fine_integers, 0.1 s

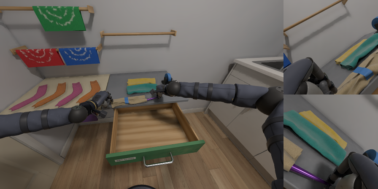R 645 -117 821, 21 4 -98, 96 18 21, 0, tips 15 40 125, 17 51 125, 6 45 63, -10 43 56, -22 42 51. L 576 190 849, 55 -23 -81, -79 18 -59, 0, tips 21 -44 80, 17 -46 124, 7 -43 75, -10 -40 66, -22 -39 60. Base. Head 0 39. Camera 136 0 1257, 78 0 -63, 0 -100 0
64530,-11698,82141,19198,23026,2445,0,1527,4017,12453,1704,5070,12541,624,4460,6279,-1049,4266,5575,-2203,4161,5075,57622,18997,84894,-16681,21548,-7756,0,2091,-4377,8044,1742,-4641,12405,655,-4346,7453,-988,-4029,6581,-2221,-3900,5977,0,0,0,-8,6808

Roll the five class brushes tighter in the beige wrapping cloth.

64241,-11697,82127,19343,22893,2429,0,1829,5568,11905,1830,4232,12229,625,4468,6279,-1071,4291,5544,-2145,4117,5102,57619,19002,84894,-16678,21543,-7760,0,2137,-4413,8109,1691,-4721,12454,657,-4345,7445,-986,-4029,6571,-2261,-3915,5988,-14,-1,-2,-18,6805
